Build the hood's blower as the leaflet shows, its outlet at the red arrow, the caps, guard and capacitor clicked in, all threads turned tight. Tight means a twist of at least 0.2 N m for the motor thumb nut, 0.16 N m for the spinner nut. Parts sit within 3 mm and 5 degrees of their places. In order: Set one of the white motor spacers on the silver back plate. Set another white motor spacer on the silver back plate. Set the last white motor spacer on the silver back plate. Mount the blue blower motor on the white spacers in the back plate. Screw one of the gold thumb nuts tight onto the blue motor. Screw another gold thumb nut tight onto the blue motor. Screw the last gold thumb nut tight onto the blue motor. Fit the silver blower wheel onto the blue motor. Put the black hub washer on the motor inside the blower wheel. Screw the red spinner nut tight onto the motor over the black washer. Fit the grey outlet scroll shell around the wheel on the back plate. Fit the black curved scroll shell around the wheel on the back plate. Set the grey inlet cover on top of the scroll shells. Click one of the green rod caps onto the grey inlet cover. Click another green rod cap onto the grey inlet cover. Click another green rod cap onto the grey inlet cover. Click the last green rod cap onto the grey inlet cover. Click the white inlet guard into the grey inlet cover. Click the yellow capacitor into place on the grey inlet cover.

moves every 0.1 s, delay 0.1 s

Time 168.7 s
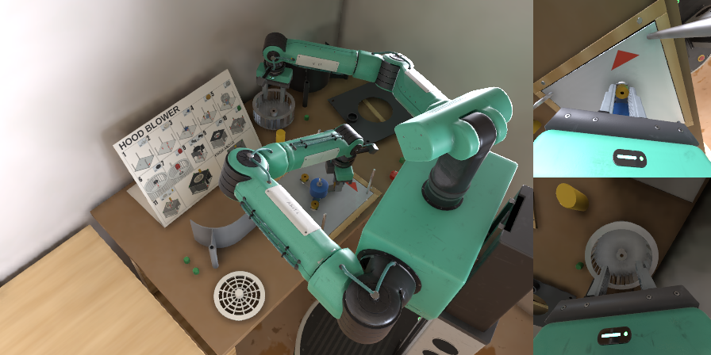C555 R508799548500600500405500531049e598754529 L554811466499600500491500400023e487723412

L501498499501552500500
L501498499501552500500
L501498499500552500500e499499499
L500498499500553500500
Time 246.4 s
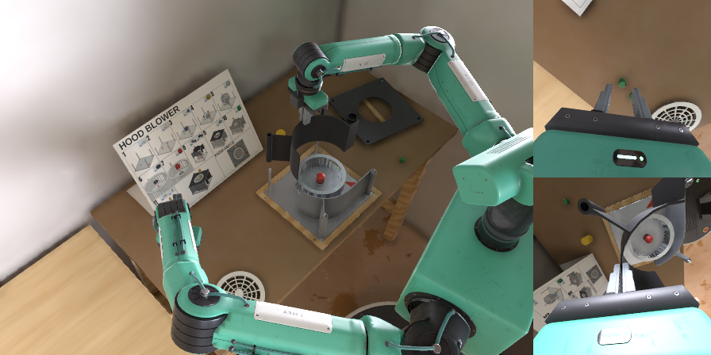C555 R527754480500600502559501420004e612717511 L442807404499600500600501491037e471712325

Re496504499
hold
hold
hold
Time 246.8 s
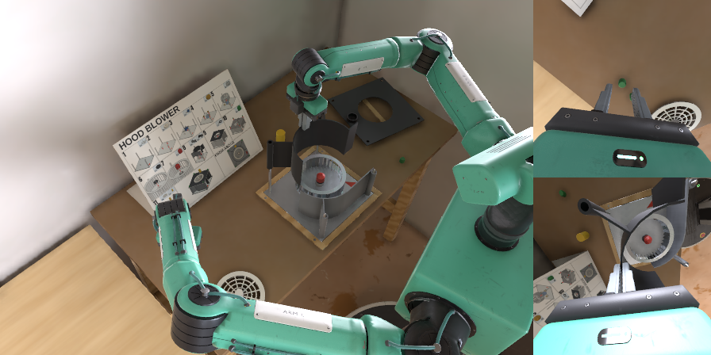C555 R527757479500600501563500422004e612718511 L442807404499600500600501491037e471711325

hold
R501499500
hold
R502499500
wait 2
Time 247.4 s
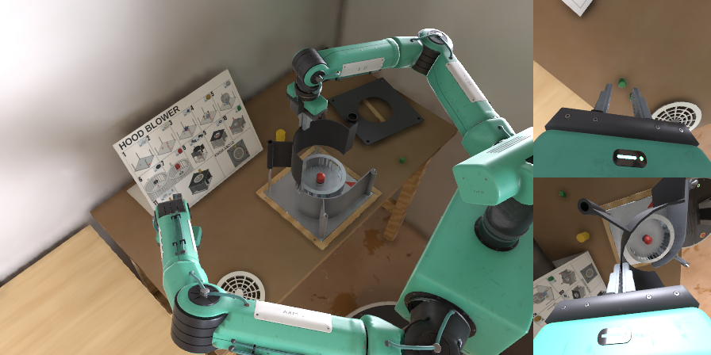C555 R527757479500600501563501422004e612718511 L442807404499600500600501491037e471711325

hold
R501502499
R501505499
R501506499
R501505499
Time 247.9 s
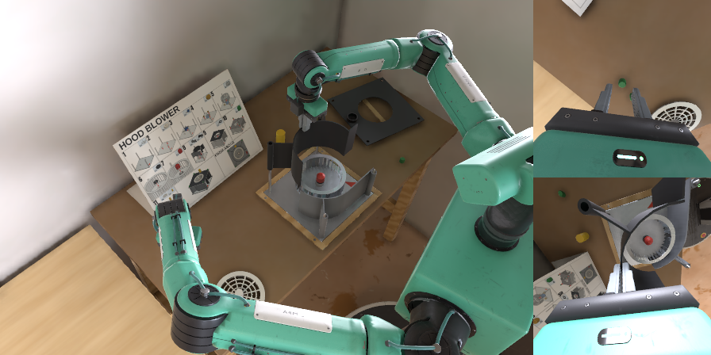C555 R527759479500600501563501422004e613719511 L442807404499600500600501491037e471711325

hold
hold
hold
R501509499
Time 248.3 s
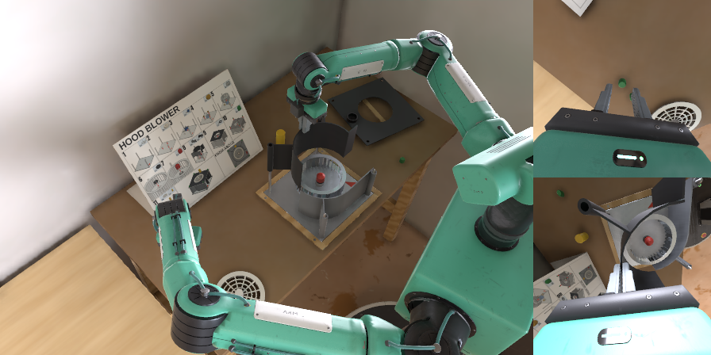C555 R527760479500600501563501422004e613720511 L442807404499600500600501491037e471711325

R501519499
R501524499
R501524499
R501524499
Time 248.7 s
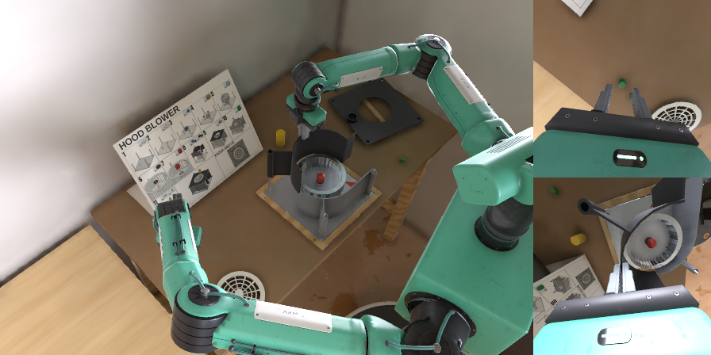C555 R527769479500600501563500422004e613723511 L442807404499600500600501491037e471711325

R501524499
R501525499e498510499
R501524499e498508499
R501523499
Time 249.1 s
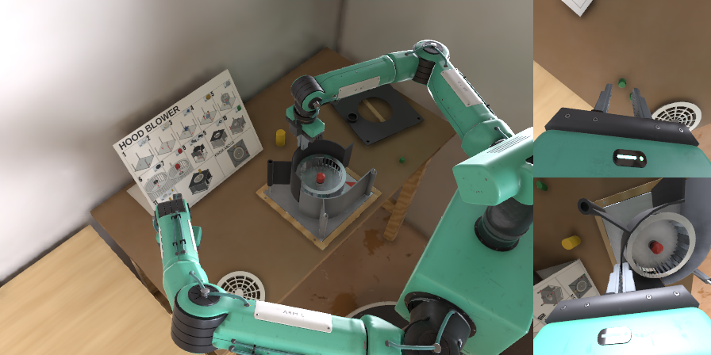C555 R527780479500600501563500422004e614728511 L442807404499600500600501491037e471711325

R500521499
R500517499
R501511499
R501505499
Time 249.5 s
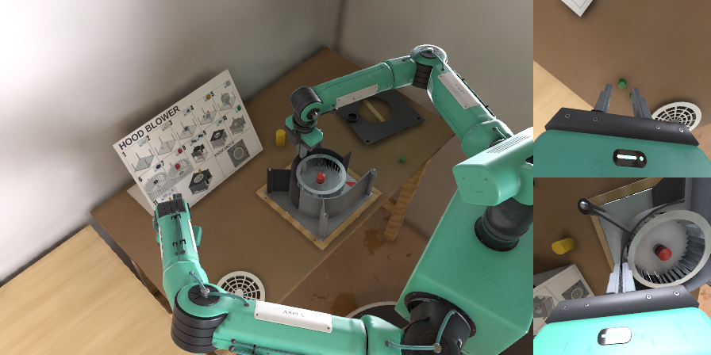C555 R527789479500600501563501422004e614732511 L442807404499600500600501491037e471711325

hold
hold
R501500499500500500514
hold
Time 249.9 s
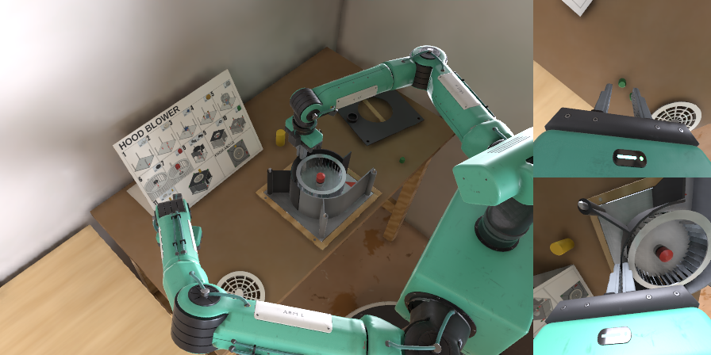C555 R527790479500600501563500422004e614733511 L442807404499600500600501491037e471712325

hold
hold
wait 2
R501488499
R501476500
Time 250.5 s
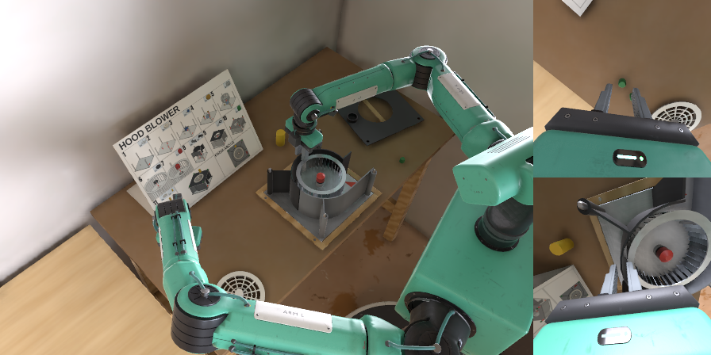C555 R527789479500600501563500422018e614732511 L442807404499600500600501491037e471712325

R504466504500497500500
R509463509500493500500
R519473520500486500500
R527487532500479500500
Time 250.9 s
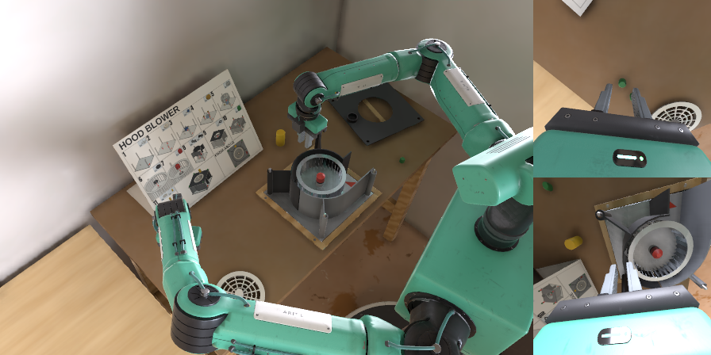C555 R531775484500600501572500430018e619726513 L442807404499600500600501491037e471712325

R531500537500476500500
R532509538500475500500
R531514538500475499500e537501503
R531515537501475499516
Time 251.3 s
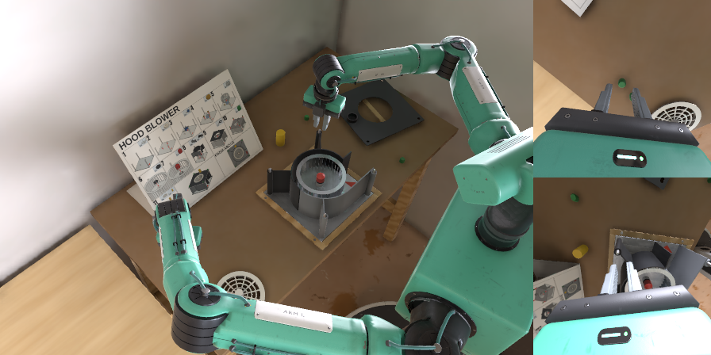C555 R544777498500600500590500457018e633727514 L442807405499600500600501491037e471712325

R531515536501475500500
R532516537500475500530
R531515538500475500500
R531515537500475500516
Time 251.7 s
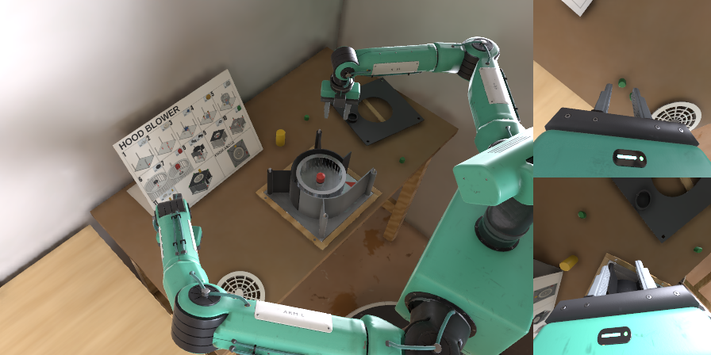C555 R558785515500600500600500494049e649728514 L442807404499600500600501491037e471712325

R530516536500475500500
R530519535501476500515
R528523534501477500500
R525527529500480499500
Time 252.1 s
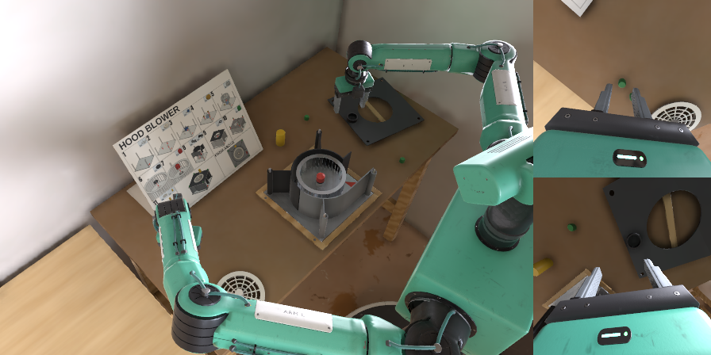C555 R571793531500600500595500531080e661729512 L442807405499600500600501491037e471712325

R517528519500486500500
R509525510501493500500
R504514503501497500500
hold
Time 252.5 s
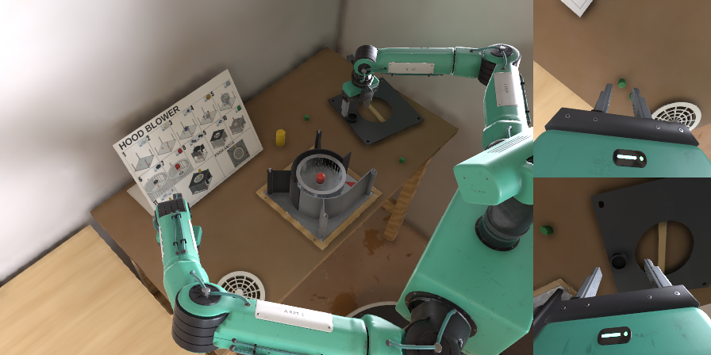C555 R578805539501600500588499547080e664731511 L442807405499600500600501491037e471712325

hold
hold
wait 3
R499498498e496498501
Re496498501
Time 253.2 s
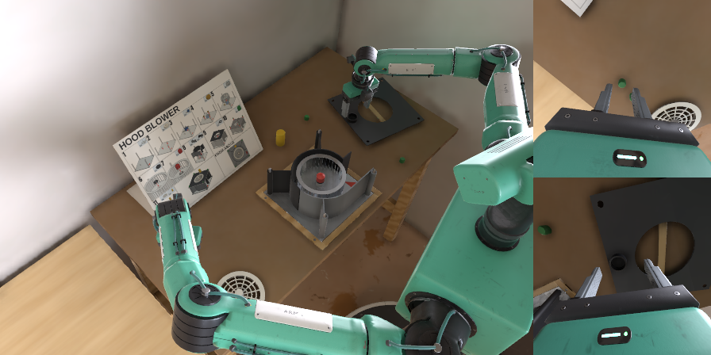C555 R578805539500600500588499547080e664731511 L442807405499600500600501491037e471712325

hold
hold
R501499499
R501503499
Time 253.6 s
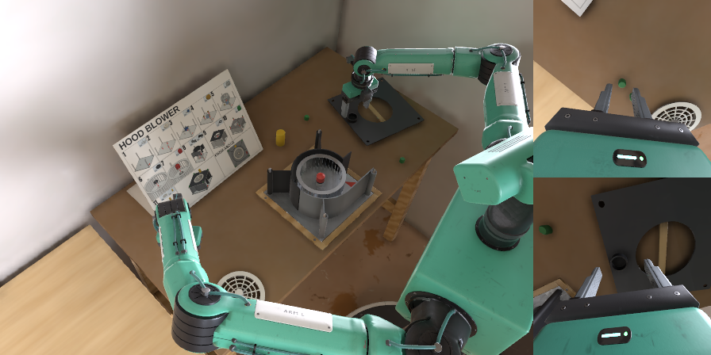C555 R577805539500600500588500547080e664731511 L442807405499600500600501491037e471712325

R501510498
R500515497
R500517498
R501516498
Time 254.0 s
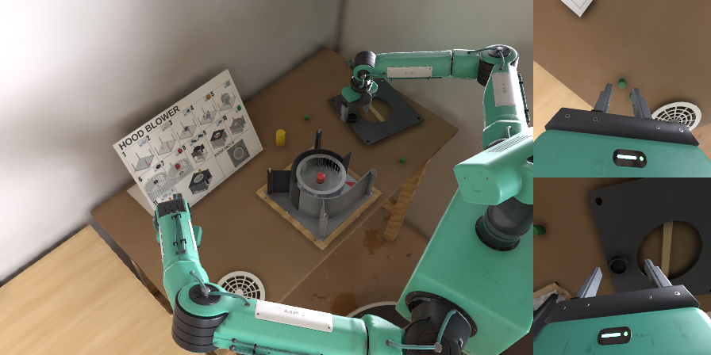C555 R578810538501600500588499547080e664732511 L442807405499600500600501491037e471711325

R501514498
R500509499
R500503499
hold
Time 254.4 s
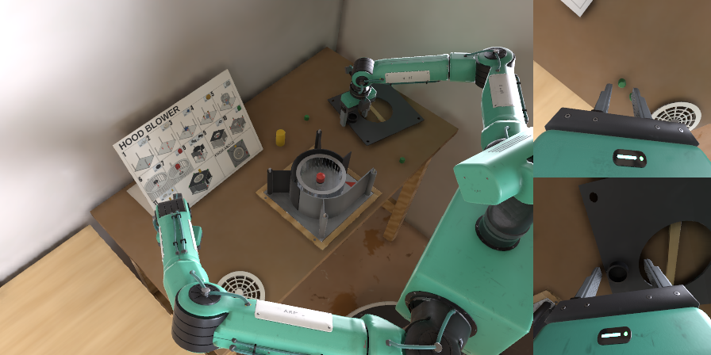C555 R578816538500600500588499547080e662734511 L442807405499600500600501491037e471711325

R500498499500500500460
R500498499500500500460
R500499499500500500460
R501499499500500500490
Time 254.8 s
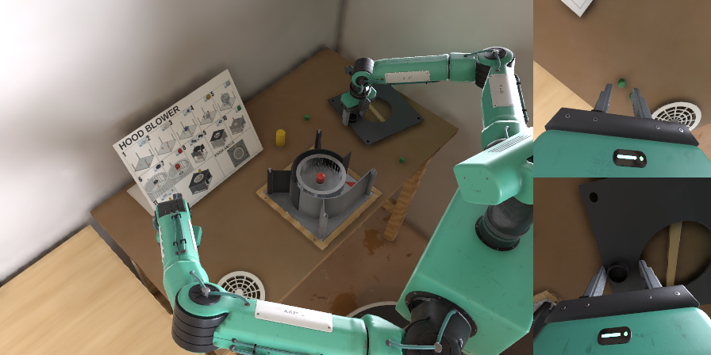C555 R578816538500600500588500547060e662734511 L442807405499600500600501491037e471711325

R501499499500500500490
R501499499500500500490
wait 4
R500488499
R500475499
R500460498501501499500
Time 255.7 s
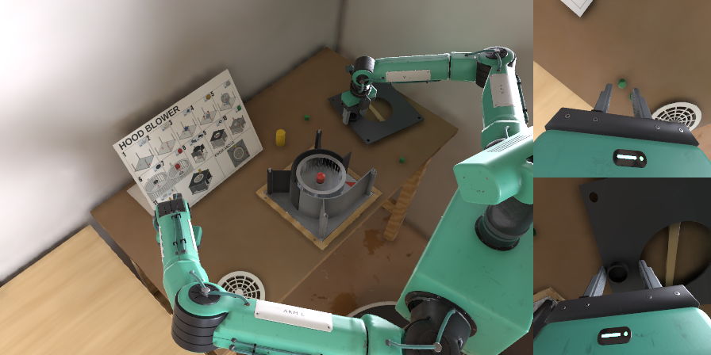C555 R578812539500600499588501547060e664733511 L442807405499600500600501491037e471711325

R499449496
R494446492501504499500
R489450486501508499500e492489503
R482459478500512499500e486490504
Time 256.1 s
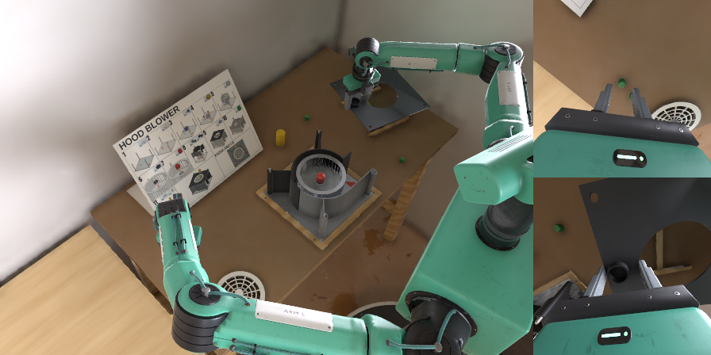C555 R576793536500600500591500542060e665730511 L442807405499600500600501491037e471711325

R475467470500516500500
R470477464501520500500
R469486461501522499500
R468492460500522499500
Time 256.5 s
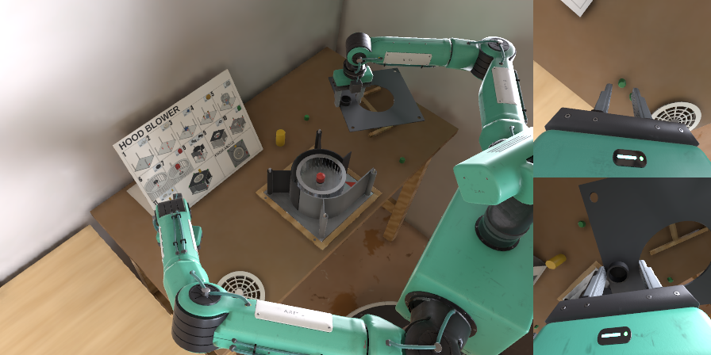C555 R564782524499600500599501515060e659727513 L442807405499600500600501491037e471712325

R467494460500522499500
R468495460500522499500e462499503
R468495459500522499500
R468494460500522499500
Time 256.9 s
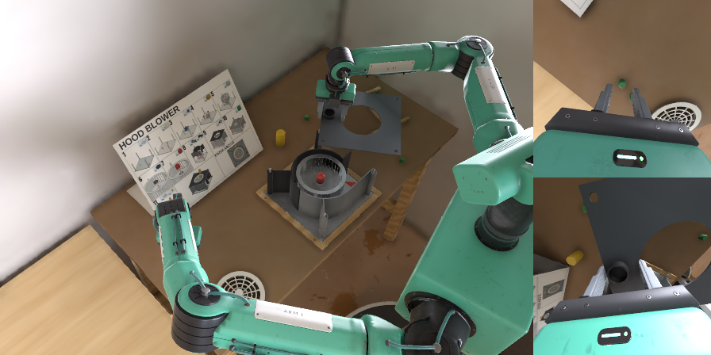C555 R550780507499600500598501479060e644727514 L442807405499600500600501491037e471712325

R468495460500522499500
R469497461500522499500
R470498462500521499500
R472500465500519500500
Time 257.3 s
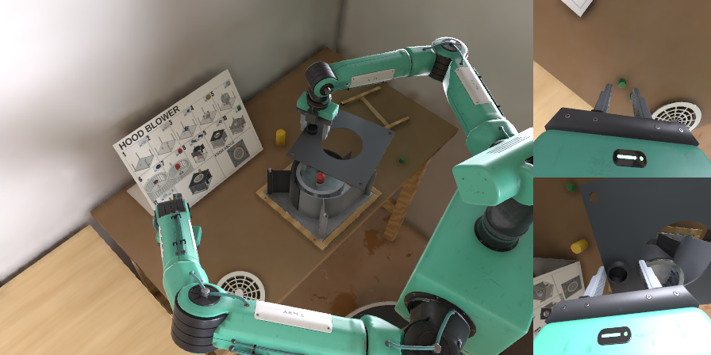C555 R535779490500600501584501446060e627728514 L442807405499600500600501491037e471712325

R476504469499517500500
R485509479499511499500
R493511489499505499500
R498507496
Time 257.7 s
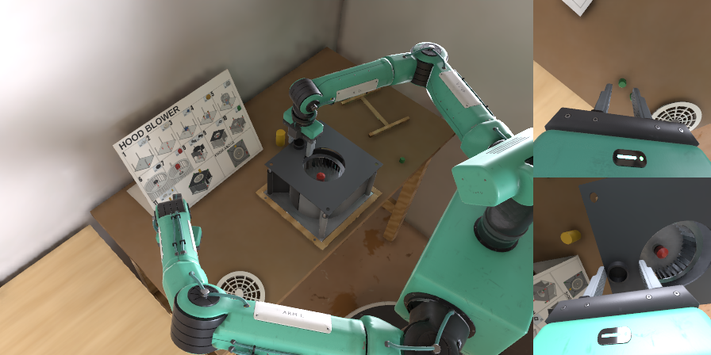C555 R525783480500600502570501429060e613730511 L442807404499600500600501491037e471712325

hold
hold
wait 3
R502498499
R502498499499500498500
